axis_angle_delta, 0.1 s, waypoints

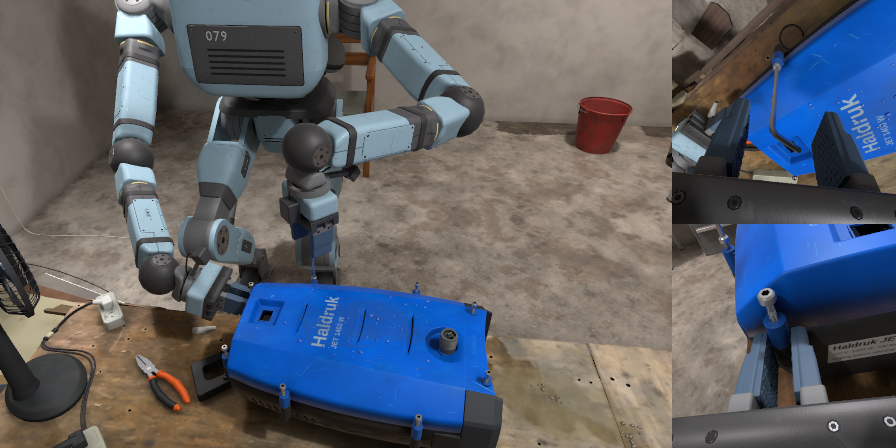R 708 126 101, 6 96 -27, 100 -6 0, 15. L 682 248 241, 0 0 -100, 75 66 0, 52. Camera 1342 374 742, -81 -10 -57, -12 99 -1

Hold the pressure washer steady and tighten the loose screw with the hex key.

right position: 0.0 0.0 0.0; rotation: -0.74 0.67 -0.08 0.4; gripper: 0.0
left position: 0.0 0.1 -0.1; rotation: 0.00 0.00 1.00 16.5
